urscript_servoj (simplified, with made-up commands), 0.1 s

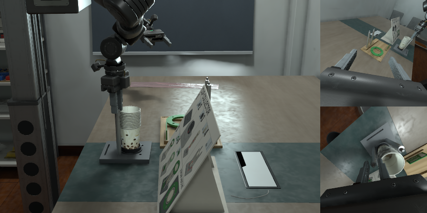R joints 67 48 -120 134 -63 -43 -166, 255 -302 187, 0 0 -100, 41 91 0, 24. L joints 53 74 -109 101 16 33 -127, 427 324 284, 40 -86 -31, -91 -42 2, 88. Torso joints 934. Base. Camera 352 -1556 625, 4 94 -33, 100 -4 -1
right: servoj([1.1747, 0.8404, -2.0913, 2.3405, -1.1078, -0.7471, -2.8954])
right: rq_move(200)
left: servoj([0.9309, 1.2850, -1.9099, 1.7649, 0.2734, 0.5701, -2.2143])
left: rq_move(51)
set_torso([0.934])
set_base([0.000, 0.000, 0.0000])

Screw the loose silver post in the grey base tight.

right: servoj([1.1756, 0.8417, -2.0907, 2.3437, -1.1110, -0.7477, -2.9174])
set_base([0.000, 0.000, -0.0001])
